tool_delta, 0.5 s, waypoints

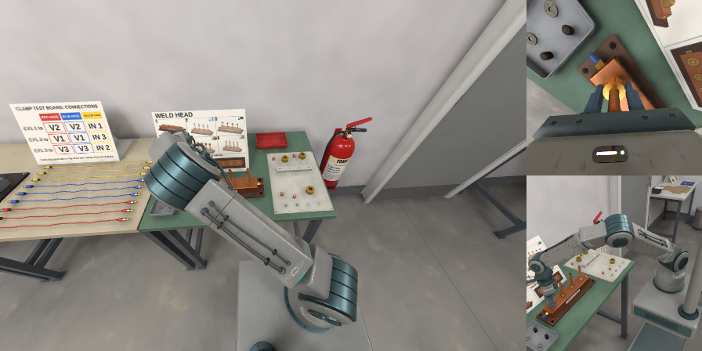R -288 606 480, 1 100 0, 51 0 86, 37. Base. Head -2 50. Camera 677, 0 76 65, 100 0 0

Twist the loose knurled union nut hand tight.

R500501500499501502509 B500500500 E501500
